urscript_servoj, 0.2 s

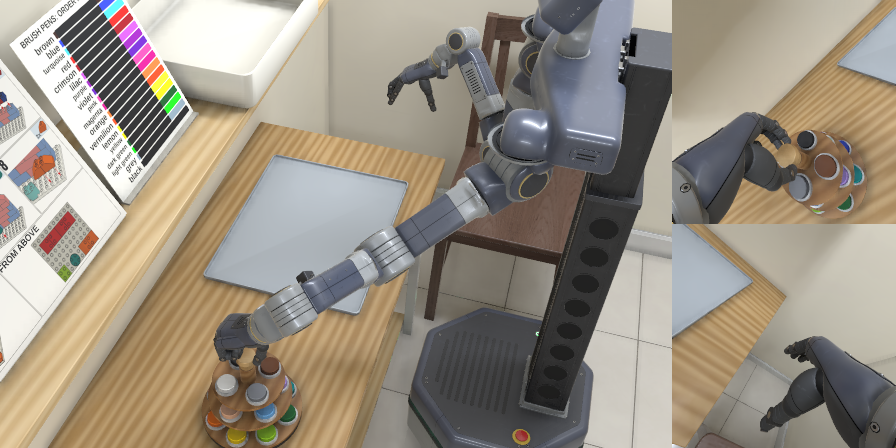R joints 6 13 33 119 16 -100 -33, 402 -341 118, 0 0 -100, 100 0 0, 96, tips 15 -12 123, 21 106 124, 4 106 125, -13 107 122, -28 104 102. L joints 43 66 34 50 3 -98 -70, 483 617 185, 0 0 -100, -99 16 0, 30, tips 15 -25 124, 24 -70 125, 6 -70 125, -10 -40 64, -21 -39 58. Torso joints 556. Base. Camera 63 1384 1357, 22 -68 -70, -95 -31 0
servoj([0.0972, 0.2188, 0.5769, 2.0802, 0.2840, -1.7421, -0.5703]) # right
rq_move(0) # right
set_thumb([0.015, -0.012, 0.123]) # right
set_index([0.021, 0.106, 0.124]) # right
set_middle([0.004, 0.106, 0.125]) # right
set_ring([-0.013, 0.107, 0.122]) # right
set_little([-0.028, 0.104, 0.102]) # right
servoj([0.7423, 1.1589, 0.5984, 0.8746, 0.0592, -1.7190, -1.2228]) # left
rq_move(174) # left
set_thumb([0.015, -0.025, 0.124]) # left
set_index([0.024, -0.070, 0.125]) # left
set_middle([0.006, -0.070, 0.125]) # left
set_ring([-0.010, -0.040, 0.064]) # left
set_little([-0.021, -0.039, 0.058]) # left
set_torso([0.556])
set_base([0.000, 0.000, 0.0000])

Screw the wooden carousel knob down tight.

servoj([0.7566, 1.1765, 0.5911, 0.8353, 0.0699, -1.7299, -1.2597]) # left
rq_move(216) # left
set_thumb([0.018, -0.054, 0.114]) # left
set_index([0.022, -0.055, 0.121]) # left
set_middle([0.006, -0.056, 0.120]) # left
set_ring([-0.010, -0.040, 0.061]) # left
set_little([-0.020, -0.039, 0.056]) # left
set_base([0.000, 0.000, -0.0001])
